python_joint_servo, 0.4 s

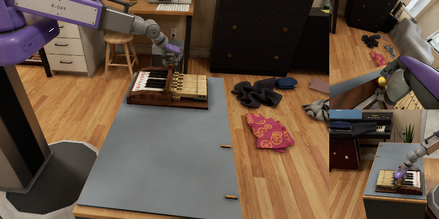R joints -30 69 98 6 -32 -9, 599 347 101, 0 0 -100, 82 58 0, 36, tips 15 22 122, 24 74 122, 6 73 123, -9 31 77, -18 32 69. Torso joints 688. Base. Camera 699 -758 663, -9 79 -61, 99 12 0
arm.servo_j([-0.525, 1.197, 0.098, 0.103, -0.552, -0.161])
arm.gripper.move(0.036)
arm.move_thumb(0.015, 0.022, 0.122)
arm.move_index(0.024, 0.074, 0.122)
arm.move_middle(0.006, 0.073, 0.123)
arm.move_ring(-0.009, 0.031, 0.077)
arm.move_little(-0.018, 0.032, 0.069)
torso.move(0.688)
base.move(0.000, 0.000, 0.000)

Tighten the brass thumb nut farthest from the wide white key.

arm.servo_j([-0.526, 1.198, 0.098, 0.096, -0.553, -0.147])
arm.gripper.move(0.026)
arm.move_thumb(0.015, 0.028, 0.122)
arm.move_index(0.024, 0.068, 0.123)
arm.move_middle(0.006, 0.067, 0.123)
arm.move_ring(-0.009, 0.031, 0.078)
arm.move_little(-0.018, 0.033, 0.071)
